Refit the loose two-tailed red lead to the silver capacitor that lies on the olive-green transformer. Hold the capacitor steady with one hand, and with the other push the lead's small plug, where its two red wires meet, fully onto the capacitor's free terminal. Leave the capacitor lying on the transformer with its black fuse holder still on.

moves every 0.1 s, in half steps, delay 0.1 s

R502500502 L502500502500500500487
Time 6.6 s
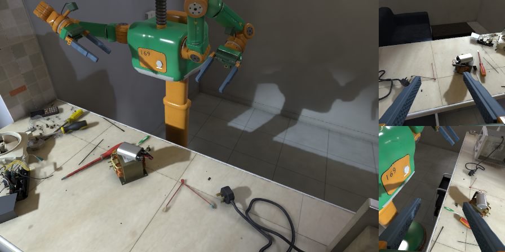C539 R429593461581554477476495403080e381587519 L522598423447552434419493559080e510542456

L506502500502502492500e492500504
L514504496507506480467e482498511
L526506493513510466500e470502505
L538508489517514452478e460512491
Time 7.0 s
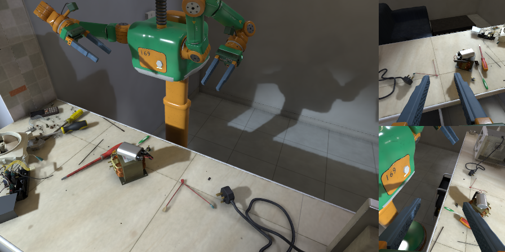C539 R429593461581554477476495403080e381587519 L523599422450559437421498561041e508542457

L544508485522518443500e455522481
L547508481522518441500
L547508479522518441500
L547508479522520441500
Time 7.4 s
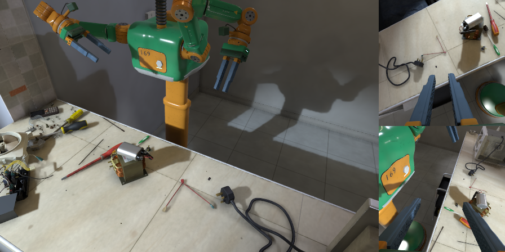C539 R429593461581554477476495403080e381587519 L532601418472584454433517573024e500545454

L547506479522520441500
L547504477522518443500
L545504475524518441500
L543504473524520441500
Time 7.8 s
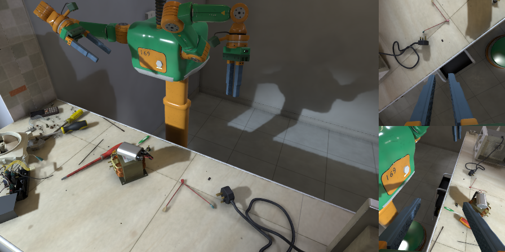C539 R429593461581554477476495403080e381587519 L542602413505596472455527585024e493553448

L539502471524520443500
L539502471524520443500
L535500469524520443500
L531500469524520443500
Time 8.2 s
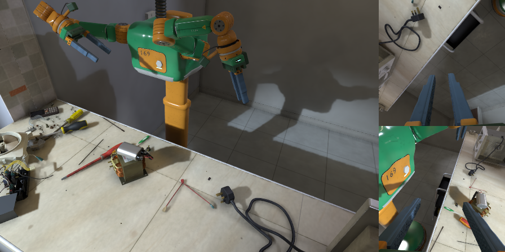C539 R429593461581554477476495403080e381587519 L550603407541590485480525595024e486563444

L527498469524520443500
L525498467524520443500
L519498467524522443500
L513498466526522443500
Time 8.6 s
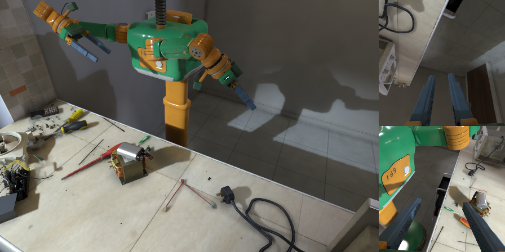C539 R429593461581554477476495403080e381587519 L555603401570571491499513599024e480576442

Re500500496 L509498466524520445500e490594500
L505498466524522445500e498608502
L501500466526522445500e504602510
L497500466526522445500e512596516
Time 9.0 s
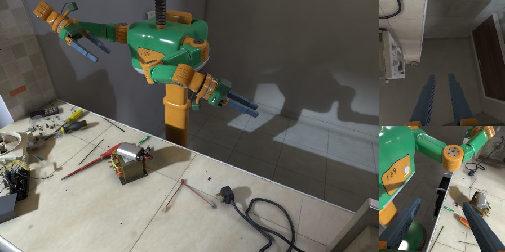C539 R429593461581554477476495403080e381587519 L557602392593534487518488598024e477595442

L493502466524522445500e521598521
L489502468524524445500e533600525
L485504468526524445500e543596529
L481504467526524445500e555590532
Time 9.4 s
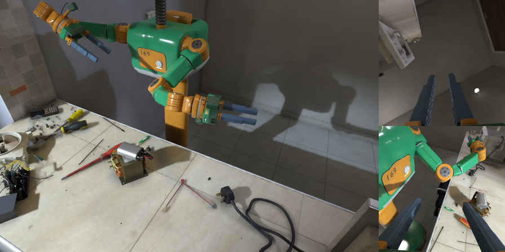C539 R429593461581554477476495403080e381587519 L555602386597502476523465591024e481616446

L477506467526524445500e559578534
L475508469526524445500
L473510471526524445500
L469510471526524445500
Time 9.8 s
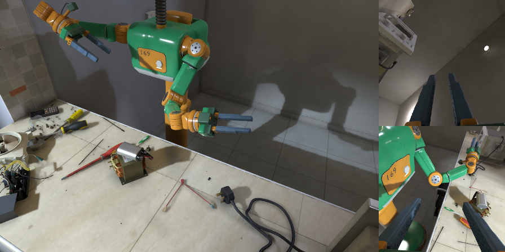C539 R429593461581554477476495403080e381586519 L550603378586471458518441578024e492632453

L467510471524522445500
L465512471526522445500
L463514473526524445500
L461516475526524445500
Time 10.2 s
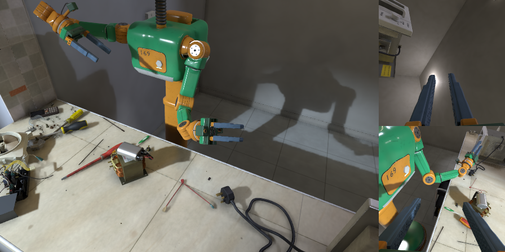C539 R429593461581554477476495403080e381586519 L541605371556449435499421562024e504640460

L459520477526524443500
L459522479526524443500
L457524481526522445500
L457524481524522445500
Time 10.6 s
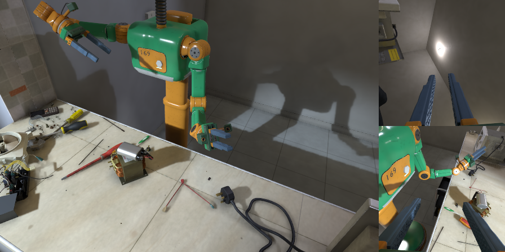C539 R429593461581554477476495403080e381586519 L532609366521446418475416549024e519644465

L456526485524522443500
L456530487526522443500
L456532491526522443500
L454532493526522443500
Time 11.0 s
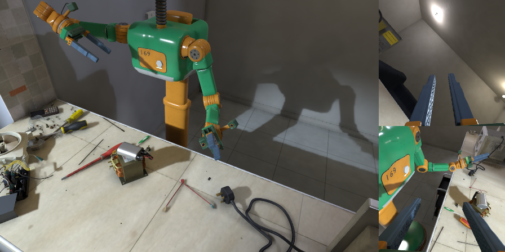C539 R429593461581554477476495403080e381586519 L522615362488460409448424540024e534641467

L456534497526522445500
L460536501524520443500
L462538505524520441500
L464538511524520441500
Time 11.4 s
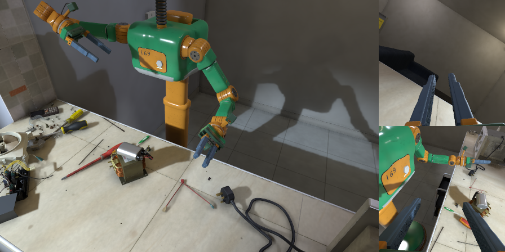C539 R429593461581554477476495403080e381586519 L513622361462487408426444538024e549633465

L465540519524518443500
L471540527524518443500e543430475
L479542535522518441500e537424475
L485542546520518441500e531422479
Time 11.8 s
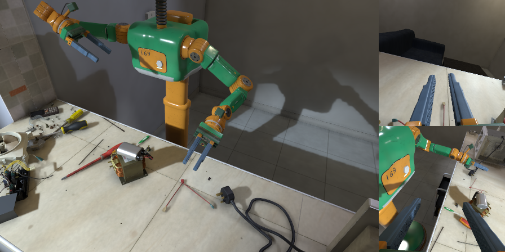C539 R429593461581554477476495403080e381587519 L506631365452521415413472541024e560619461

L485550544519516447500
L483562536519512457500
L479574521517508470500
L478584509514504482500
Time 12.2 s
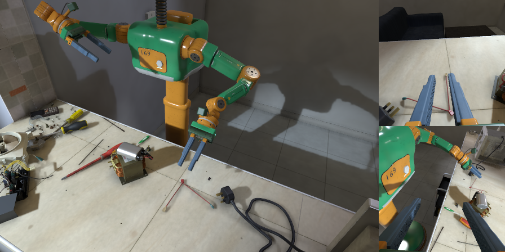C539 R429593461581554477476495403080e381587519 L503643373457549424412498548024e563607456

L476574503512502492500
L480554503508502496500
L488530506506502498500
L496510506
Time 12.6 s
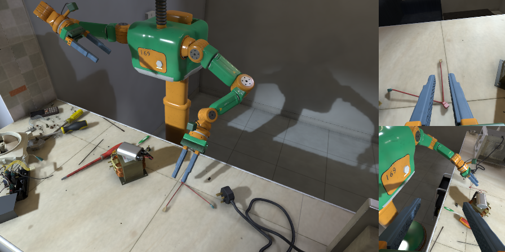C539 R429593461581554477476495403080e381586519 L499657373460557428413500549024e558613452

hold
hold
hold
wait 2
L502498504
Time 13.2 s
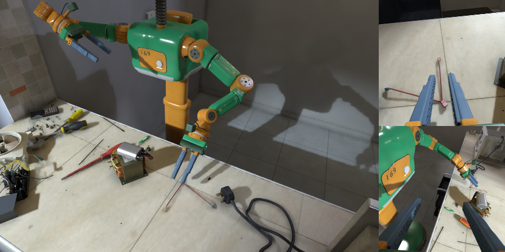C539 R429593461581554477476495403080e381586519 L499658373460557429413500549024e558614452

hold
hold
hold
L500508498500500500497
L496520492
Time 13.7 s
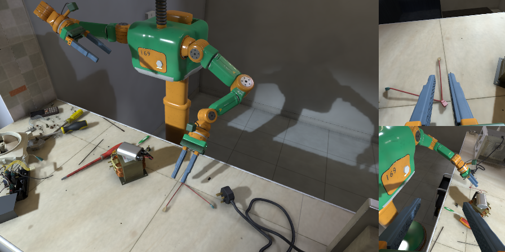C539 R429593461581554477476495403080e381586519 L499658373460557429413500549024e558613452

L494530484498498500500
L493534482498498500495
L494530486
L496518492
